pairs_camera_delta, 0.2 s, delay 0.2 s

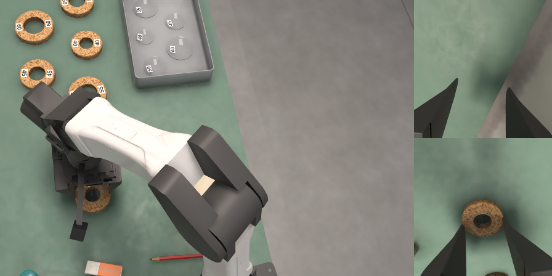R -206 96 890, -14 32 94, -98 11 -18, 58. L -609 62 765, -8 41 91, -94 27 -21, 75. Camera 1705, 13 -39 -91

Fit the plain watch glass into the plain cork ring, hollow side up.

R: position x=+15 y=-10 z=-41 rotation rx=+1.0 ry=-1.1 rz=+0.6 grip=+17 | L: position x=+0 y=+0 z=+0
